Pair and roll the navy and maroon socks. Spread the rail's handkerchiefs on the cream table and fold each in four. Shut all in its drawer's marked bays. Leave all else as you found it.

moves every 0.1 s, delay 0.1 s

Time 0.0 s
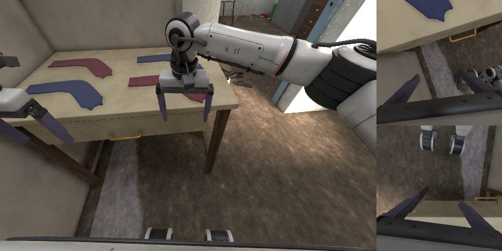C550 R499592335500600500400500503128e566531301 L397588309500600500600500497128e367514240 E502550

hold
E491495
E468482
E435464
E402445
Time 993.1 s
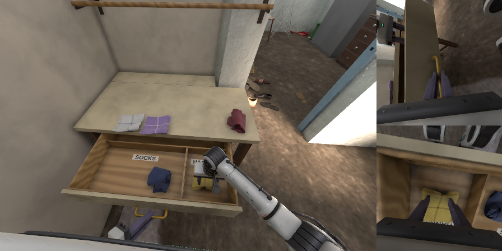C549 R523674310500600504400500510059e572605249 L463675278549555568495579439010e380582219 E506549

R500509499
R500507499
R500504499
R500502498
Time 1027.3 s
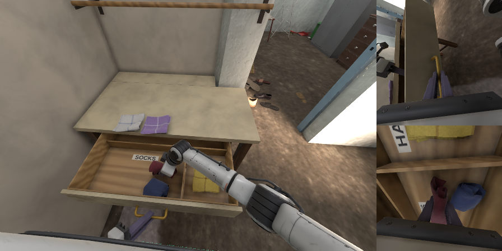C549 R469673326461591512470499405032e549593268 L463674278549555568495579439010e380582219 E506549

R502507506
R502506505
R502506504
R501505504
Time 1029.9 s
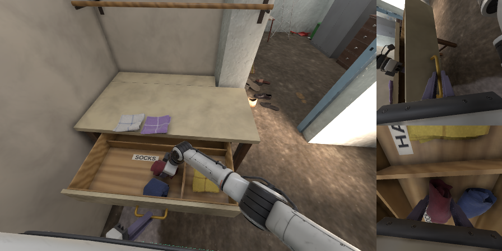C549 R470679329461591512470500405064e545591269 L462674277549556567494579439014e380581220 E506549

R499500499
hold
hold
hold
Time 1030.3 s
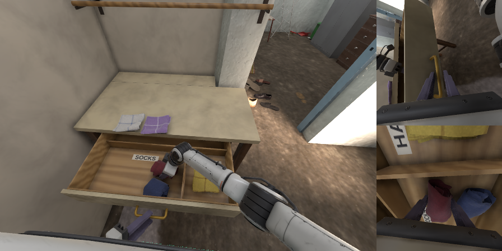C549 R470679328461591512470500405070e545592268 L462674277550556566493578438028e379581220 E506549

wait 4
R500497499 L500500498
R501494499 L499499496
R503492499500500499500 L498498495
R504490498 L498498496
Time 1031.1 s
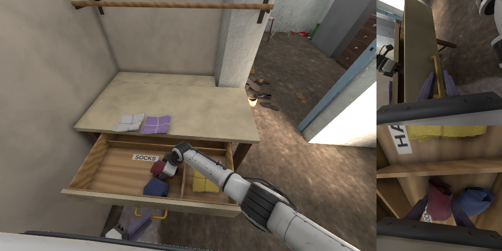C549 R470677328461591512470500405070e546592268 L462674276550556566493578438028e379580220 E506549

R504488498 L498497495
R505487498500500500503 L497495495501499500500
R507484498 L496493495
R508482497 L495492495500500500503
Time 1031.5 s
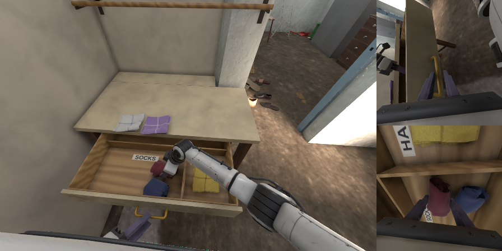C549 R472672327462592513470500405070e550593268 L461673274549556567494579439028e378579219 E506549

R510480497500501500500 L494490496500500500500
R511477497500502500497 L492486497501500500505
R515472497500502500495 L487477497
R518467496500503500491 L482468498501500500503
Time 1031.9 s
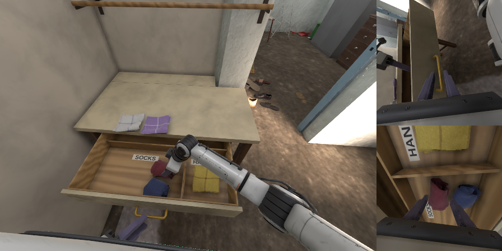C549 R476663326462591514468501405073e558594268 L458668272549556567494579439033e375574219 E506549

R522463495500503500500 L477460500
R526462494499504500488 L474456501502500500503
R529464494499504500500 L476458501
R530466494500504500500 L480464503502499499500
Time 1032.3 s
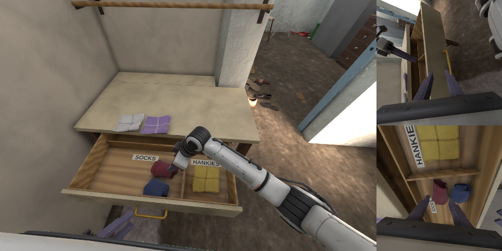C549 R486647324463591516463501407061e570594267 L448651271549555568493580440039e366557227 E506549

R532471493500505500500 L485474507503499499500
R535476493499505500496 L491483511504498500500
R539479494499506500500 L496487520505497501500
R542480495499507500500 L499489529505497501503
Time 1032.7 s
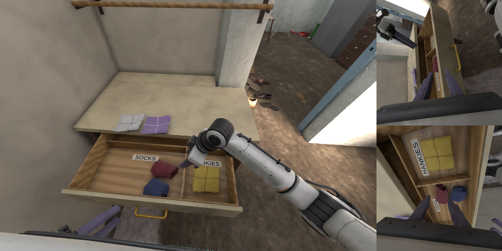C549 R500634321464591519456501410057e582593264 L441639274548552570494582443039e364544235 E506549

R545482496499507500500 L501489537505498501500
R546483496500506500496 L503490542504498501504
R547484496500506500500 L504492545504497501500
R547486497499507500500 L505493547504497501500
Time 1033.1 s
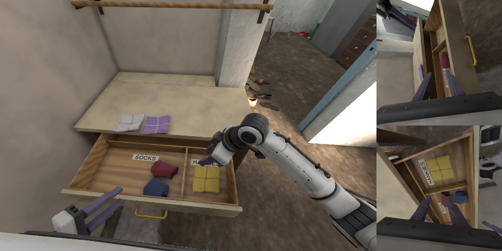C549 R520625319466591522447501415053e597591258 L442634289545548575495586448043e364544237 E506549

R546487497499507500500 L506494547504498501500
R544488497500506500497 L506495546504498501500
R540490497500506500500 L505496542504497501500
R537492497500506500500 L504497538504497501503
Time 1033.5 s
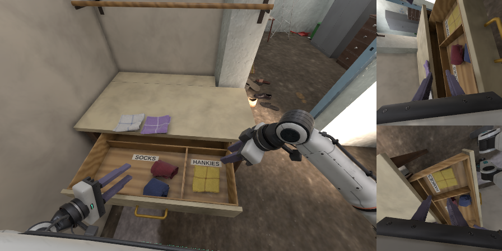C549 R541619317468591526439501421050e611585249 L445632310541544580496589454043e365552236 E506549

R534493497500506500500 L504499534505498501500
R532493497500505500500 L503501531506499501500
R529494497500504500500 L503503529505499500500
R527495497500504500500 L503505528505498500500
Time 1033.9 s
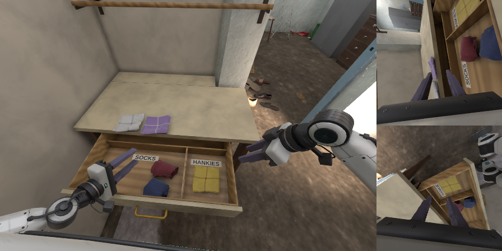C549 R556616315470591529432501427050e620580240 L446631326538538584496592460046e369563235 E506549

R526495498501504500500 L503506526505498500500
R524496498501504501500 L503507525505499500500
R522497498500504501500 L503507523505499500500
R520497498500504500500 L503508522504499500500
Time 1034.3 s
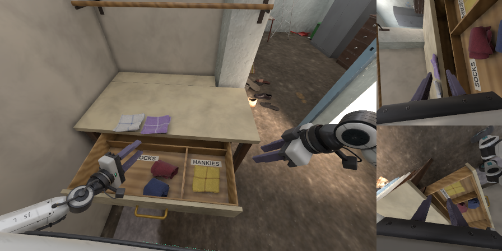C549 R567613314471590531428501431050e626574232 L448634338537531588497595468046e374575236 E506549

R518498498500503500500 L503508520504499500500e513517507
R517498499501503500500 L502508518504499500500
R515499499501503500500 L502508516503499500500
R512499499500502500500 L502507514502499500500
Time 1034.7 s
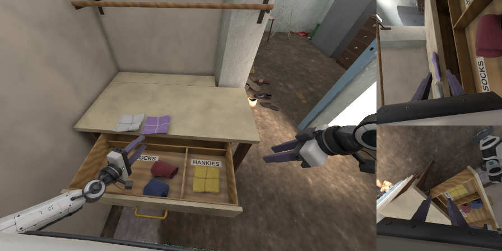C549 R576612314472590533424501435050e630569227 L449637347536525590497597474046e381583238 E506549

R507499499500501500500 L501504508
R502500500 L500502502
hold
hold
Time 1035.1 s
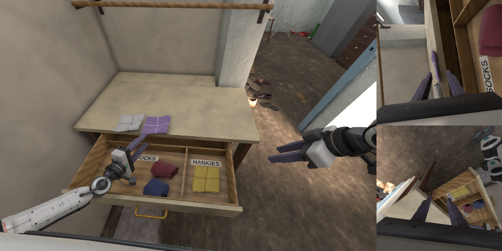C549 R579612313473590534423501436050e631567224 L450639351535523591497597476046e384587240 E506549

R500500500 L504500507498498501500
L507500515495495502495
L508500518493494502500
L507502517493495503500
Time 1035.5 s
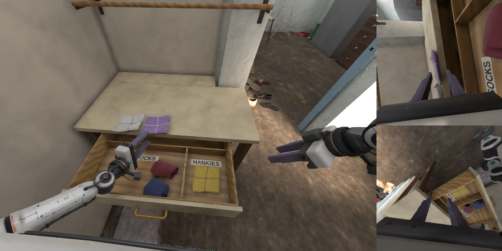C549 R579612313473590534423501436050e631567225 L452639355530528591497596471046e386588242 E506549

L505502516494496502500
L504501513496497501500
L502500510498498501500
L501501506498499501500
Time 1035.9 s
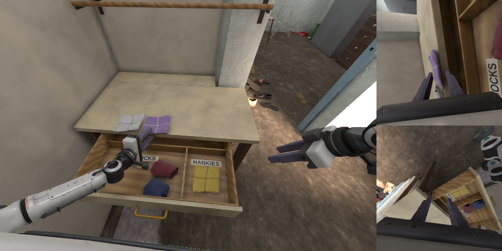C549 R579612313473590534423501436050e631567224 L454640362524536590496593464041e388588251 E506549

L500500503
L500500501
hold
hold
L500501499500499500489
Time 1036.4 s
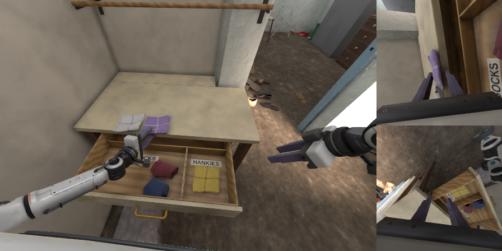C549 R579612313473590534423501436050e631567225 L455640363523537590496593463041e389588253 E506549

L500501499500499500479
L500501499
L500501498500500500469
L500502498
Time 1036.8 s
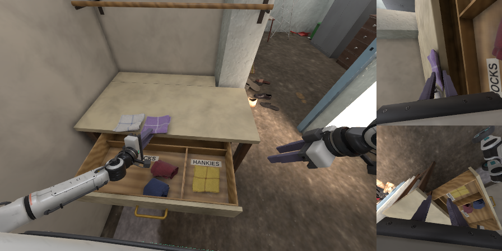C549 R579612313473590534423501436050e631567224 L454640362523537590496593463012e389588253 E506549

L500502498500500500495
L500502498500500500495
L500502498
L500502499
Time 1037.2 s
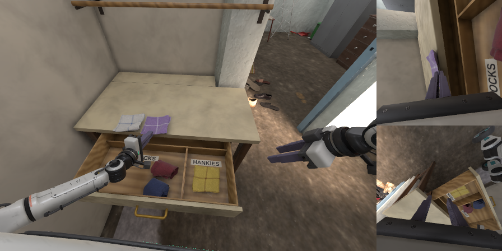C549 R579612313473590534423501436050e631567224 L454641362523537590496593463004e389588252 E506549

hold
hold
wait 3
L500497500497500500500
L500495500493500500500
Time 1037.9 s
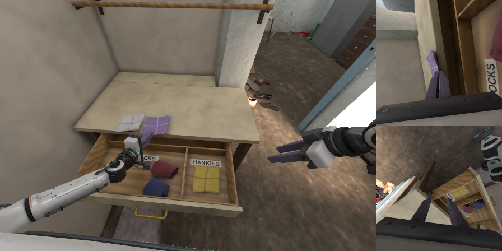C549 R579612313473590534423501436050e631567225 L454641362523537590496593463004e389589252 E506549

L499493500490500501500
L499492499489501501500
L500490499488501501500
L500488499487500501500
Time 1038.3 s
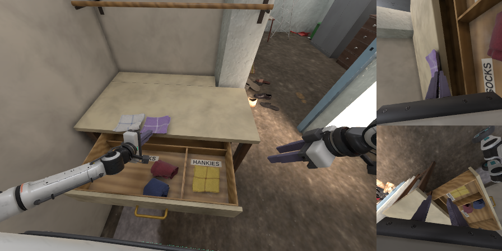C549 R579612313473590534423501436050e631567224 L454638361523549584495587451004e385581258 E506549

L501486498486500501500
L501485498486500501500
L501483499485500501500
L502480498484500501500
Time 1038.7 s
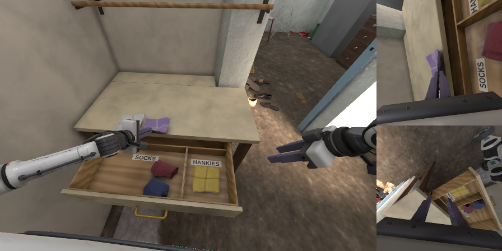C549 R579612313473590534423501436050e631567224 L454632361521565573494576435004e382571267 E506549

L503474497483500502500
L505470496483500502500
L509465495483500501500
L512463493483500501500
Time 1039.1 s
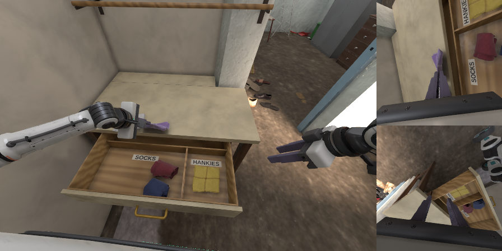C549 R579612313473590534423501436050e631567225 L455621360519581555491557419004e384562276 E506549

L516472492485500501500
L520485491488500501500
L525495490493500500500
L531500489496500500500
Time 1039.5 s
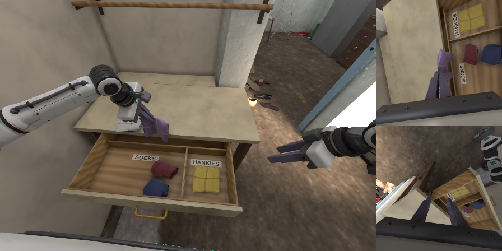C549 R579612313473590534423501436050e631567224 L462609356518592536490538408003e391558286 E506549

L538502487
L542501486498500500500e527502518
L543502485497500500500
L542502487
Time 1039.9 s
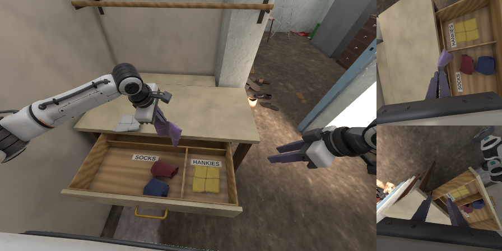C549 R579612313473590534423501436050e631567225 L478609350518593532490534406003e401559293 E506549

L541503489499500500500
L539504490499500500500
L539507493499500500500
L539509495
